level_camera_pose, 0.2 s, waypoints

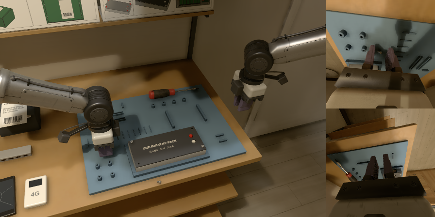R 272 565 616, 0 100 0, 32 0 -95, 16. L -144 643 493, 0 100 0, -24 0 97, 29. Base. Camera 688, 3 69 72, 100 -4 0
R568641404500600500532500405016 L464661373500600500476500597029 B500500500

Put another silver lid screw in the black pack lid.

L464660375500600500512500599030 B499499500
